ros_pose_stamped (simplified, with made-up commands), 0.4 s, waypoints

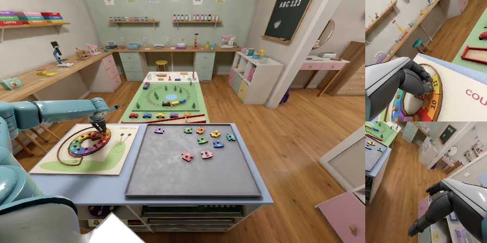R 311 -481 352, 0 0 -100, 100 0 0, 96, tips 15 -12 123, 21 106 124, 4 106 125. L 387 690 36, 3 2 -100, 15 -99 -2, 3, tips 15 -37 124, 24 -55 126, 6 -54 125. Base. Head 29 41. Camera 175 41 530, 66 37 -65, 49 -87 0
right_pose: {position: {x: 0.3111, y: -0.4808, z: 0.3517}, orientation: {x: -0.707, y: -0.707, z: -0.001, w: 0.000}}
right_gripper: {position: 0.0960}
right_thumb: {thumb_x: 0.0150, thumb_y: -0.0120, thumb_z: 0.1231}
right_index: {index_x: 0.0212, index_y: 0.1056, index_z: 0.1242}
right_middle: {middle_x: 0.0040, middle_y: 0.1063, middle_z: 0.1253}
left_pose: {position: {x: 0.3865, y: 0.6899, z: 0.0359}, orientation: {x: -0.997, y: -0.075, z: -0.015, w: 0.011}}
left_gripper: {position: 0.0031}
left_thumb: {thumb_x: 0.0149, thumb_y: -0.0366, thumb_z: 0.1244}
left_index: {index_x: 0.0237, index_y: -0.0551, index_z: 0.1257}
left_middle: {middle_x: 0.0063, middle_y: -0.0543, middle_z: 0.1254}
base: {forward: 0.0000, left: 0.0000, turn_left: 0.000}
head: {pan: 0.514, tilt: 0.710}

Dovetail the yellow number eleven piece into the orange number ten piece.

right_pose: {position: {x: 0.3111, y: -0.4805, z: 0.3518}, orientation: {x: -0.707, y: -0.707, z: -0.001, w: 0.000}}
left_pose: {position: {x: 0.3865, y: 0.6898, z: 0.0383}, orientation: {x: -0.997, y: -0.074, z: -0.014, w: 0.011}}
left_gripper: {position: 0.0074}
left_thumb: {thumb_x: 0.0149, thumb_y: -0.0340, thumb_z: 0.1248}
left_index: {index_x: 0.0240, index_y: -0.0580, index_z: 0.1262}
left_middle: {middle_x: 0.0063, middle_y: -0.0565, middle_z: 0.1255}
base: {forward: -0.0001, left: 0.0002, turn_left: 0.000}
